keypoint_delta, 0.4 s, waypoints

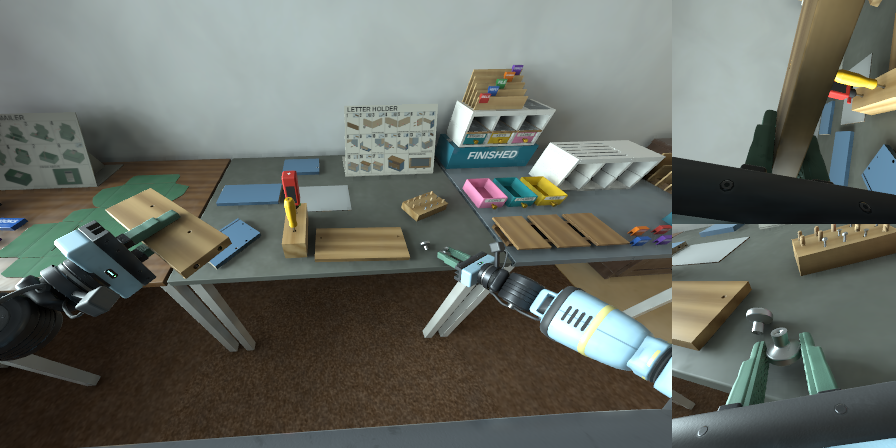R 349 564 439, -44 35 82, 88 0 47, 30. L -283 273 280, 52 0 85, 1 100 0, 16. Base. Head -3 45. Camera 1344, 0 70 71, 100 0 0

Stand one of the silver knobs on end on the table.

R500506500528500514474500485 L501500500499483500500515500 B499500500
